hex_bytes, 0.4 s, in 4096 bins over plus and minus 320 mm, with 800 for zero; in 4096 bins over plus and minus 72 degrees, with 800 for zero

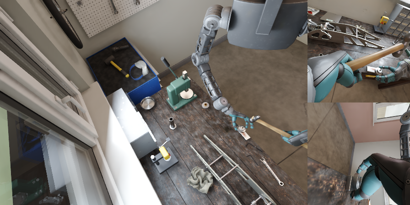R 359 1217 493, 11 65 -75, 99 -11 5, 66, tips 14 12 125, 21 79 126, 4 106 125, -13 107 122. L 523 1076 387, -30 69 66, 68 -33 65, 0, tips 11 -58 111, 20 -39 109, 5 -39 70, -8 -35 61. Base. Camera 1243, -17 83 53, 98 20 0

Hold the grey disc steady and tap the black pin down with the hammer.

8008008008008008009108148687F87FA7F27FA800800800800800800800800800800800800FFF800800800800800800800800800800800800800800800
